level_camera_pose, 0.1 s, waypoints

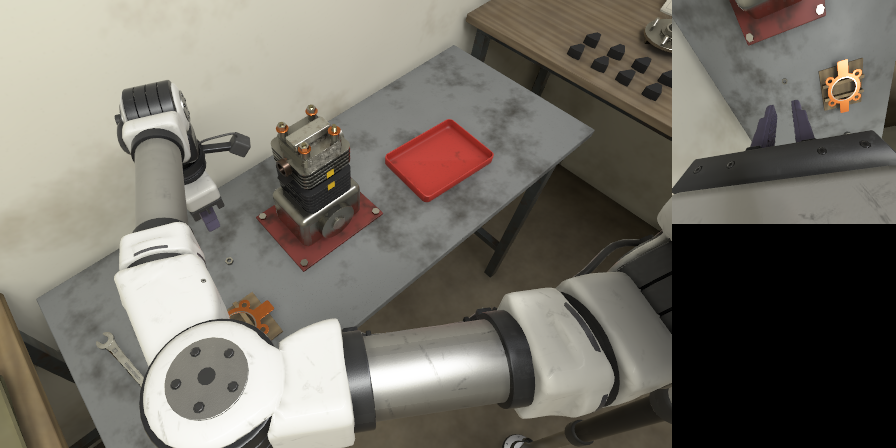R -232 585 404, -1 100 1, 57 1 -82, 22. Base. Camera 1458, -4 84 55, 100 4 0
R442646351499600501557501418022 B500500500

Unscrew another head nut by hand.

R442638351499600501543502410022
